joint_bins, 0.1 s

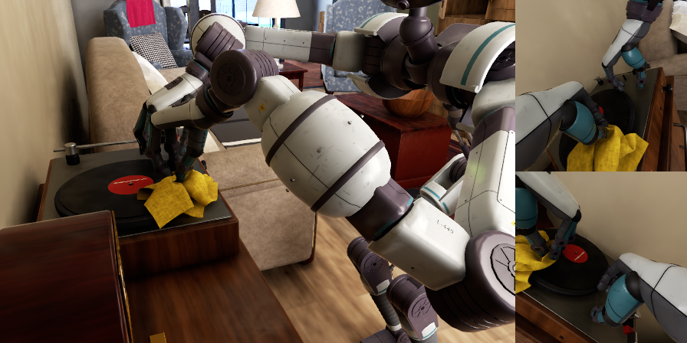R joints 131 42 -88 117 -125 78 -107, 761 -57 938, 10 2 -99, 99 9 10, 40, tips 21 28 153, 29 88 155, 6 89 154. L joints 93 40 -37 111 66 -76 9, 774 97 952, 15 -15 -98, -70 68 -21, 0, tips 19 -46 154, 30 -61 155, 6 -61 154. Torso joints 278. Camera 877 817 1268, -32 -85 -41, -94 35 0

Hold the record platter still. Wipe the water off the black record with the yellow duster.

128 128 128 128 128 128 128 86 128 128 128 128 128 128 128 128 128 132 128 130 127 131 125 128 0 128 128 128 128 128 128 128 128 128 128
